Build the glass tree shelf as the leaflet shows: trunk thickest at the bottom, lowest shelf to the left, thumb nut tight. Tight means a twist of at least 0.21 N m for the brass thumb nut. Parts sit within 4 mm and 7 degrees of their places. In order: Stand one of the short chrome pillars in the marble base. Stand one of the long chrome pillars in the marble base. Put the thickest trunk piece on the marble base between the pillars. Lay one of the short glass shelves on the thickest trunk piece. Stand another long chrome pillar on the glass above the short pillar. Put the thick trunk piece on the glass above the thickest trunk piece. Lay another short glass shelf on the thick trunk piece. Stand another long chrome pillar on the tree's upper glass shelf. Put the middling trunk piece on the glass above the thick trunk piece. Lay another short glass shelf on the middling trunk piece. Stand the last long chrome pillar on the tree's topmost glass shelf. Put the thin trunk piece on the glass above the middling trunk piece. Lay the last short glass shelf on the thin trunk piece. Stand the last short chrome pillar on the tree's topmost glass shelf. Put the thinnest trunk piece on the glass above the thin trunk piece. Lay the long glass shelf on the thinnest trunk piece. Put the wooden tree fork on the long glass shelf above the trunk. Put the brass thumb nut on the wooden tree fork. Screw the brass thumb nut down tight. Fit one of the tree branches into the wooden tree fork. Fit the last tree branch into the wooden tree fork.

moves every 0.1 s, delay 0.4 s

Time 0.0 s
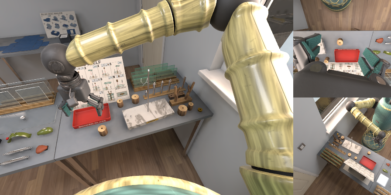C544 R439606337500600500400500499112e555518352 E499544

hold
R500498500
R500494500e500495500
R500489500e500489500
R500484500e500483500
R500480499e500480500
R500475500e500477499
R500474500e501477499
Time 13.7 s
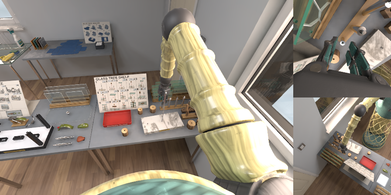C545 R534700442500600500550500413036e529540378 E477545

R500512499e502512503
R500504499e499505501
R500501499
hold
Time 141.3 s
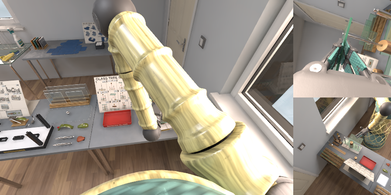C545 R520642390523499597500600501005e480525353 E477545

R501501500
R501502500
R499504500
hold
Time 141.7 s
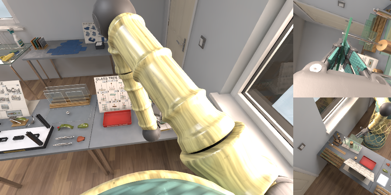C545 R519642390523498597501600501005e479527353 E477545

hold
hold
hold
R500513499
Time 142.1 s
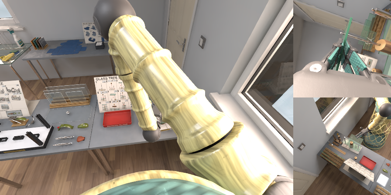C545 R519644390523499597500600501005e479528354 E477545

R500529499
R500543500
R499550500e497555516
R500549499e500553515
R500541499
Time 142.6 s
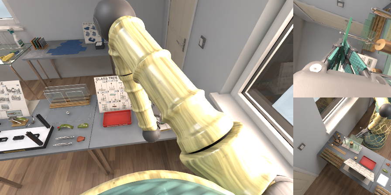C545 R519646390523499597500600501005e479530355 E477545

R500529499
R500519499
R500513499
R500511499
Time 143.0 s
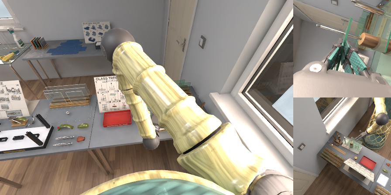C545 R519666389523498597500600502005e477552361 E477545

R500507500
hold
hold
hold
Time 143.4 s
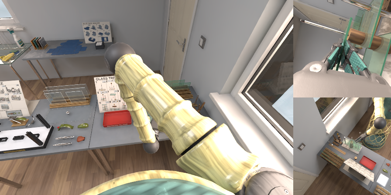C545 R519676389523499597500600501005e477563363 E477545

hold
hold
R500500500
hold
hold
R500500500500500500518
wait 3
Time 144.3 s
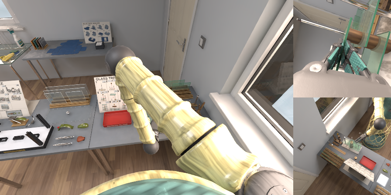C545 R519678390523499597500600501005e477565363 E477545

R498500492
R495500478
R492496468499500502500
R491488464498500505500e496492496
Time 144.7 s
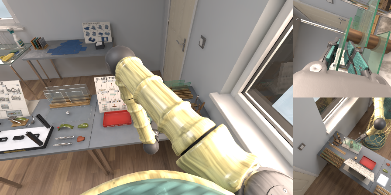C545 R519678390523499597500600501024e477565363 E477545

R493476478497499509500e506470501
R498464502495499514500
R502455520494499518500
R503452524494499519500
